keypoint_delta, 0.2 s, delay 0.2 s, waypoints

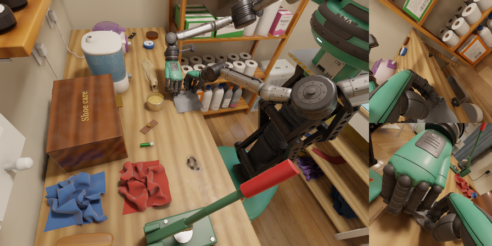R 12 590 664, -5 99 -13, 27 -11 -96, 0, tips 17 46 121, 21 59 126, 4 56 125, -12 52 122, -28 54 110. L 97 592 683, -25 97 -4, 28 3 -96, 0, tips 16 -45 122, 22 -57 126, 4 -57 125, -12 -51 122, -27 -53 109. Base. Camera 614, 7 78 63, 100 -10 0

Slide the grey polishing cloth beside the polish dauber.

R500499501488501538501502491t498478503i500509499m500511500r500514499l500513500 L498499509506501477493500522t498520503i499489499m500489500r500487499l500486500 B500500500
